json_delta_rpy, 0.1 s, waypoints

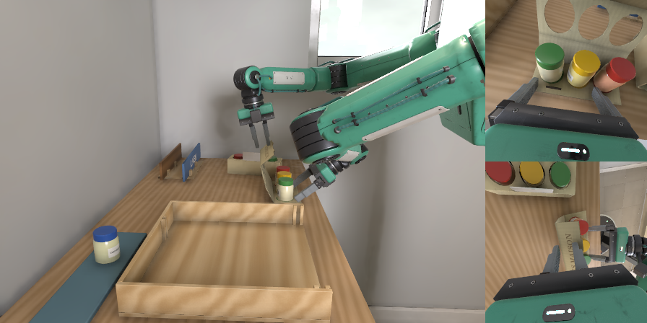R 597 -230 151, -22 -7 -97, -94 -23 23, 26. L 473 -184 18, 74 19 -64, 25 -97 0, 110. Base. Camera 353 816 390, 27 -92 -27, -96 -29 1

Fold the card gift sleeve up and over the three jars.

{"right": {"position": {"x": -55.7, "y": -17.4, "z": -8.3}, "rotation": {"roll": 0.6, "pitch": -1.8, "yaw": 0.0}, "grip": 0.24}, "left": {"position": {"x": 1.3, "y": 2.1, "z": -9.9}, "rotation": {"roll": -0.2, "pitch": 1.1, "yaw": 0.0}}, "base": {"forward": 0.1, "left": 0.0, "turn_left": 0.0}}
